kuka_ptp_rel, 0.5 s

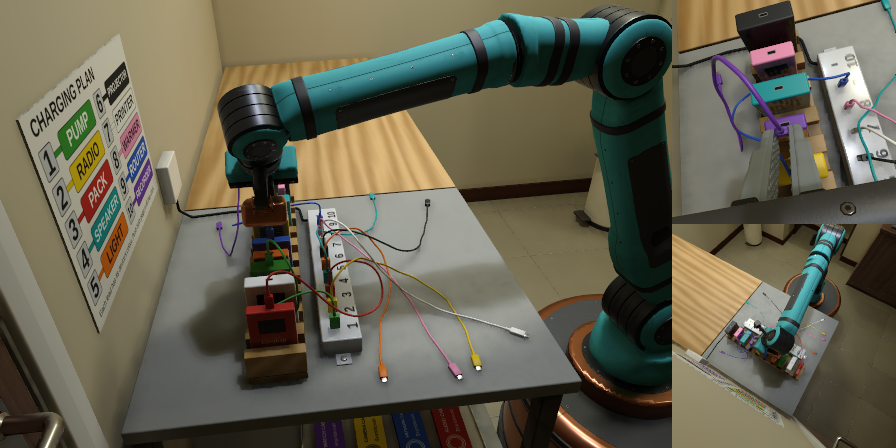R joints -6 18 82 -36 86 -79, 832 -47 964, 0 -59 -81, -100 0 0, 11. Base. Camera 774 773 1399, -6 -85 -53, -99 10 -4

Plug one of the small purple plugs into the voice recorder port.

PTP_REL {A1 -0.01, A2 -0.03, A3 0.05, A4 0.00, A5 -0.01, A6 0.02}
GRIP(0.0)
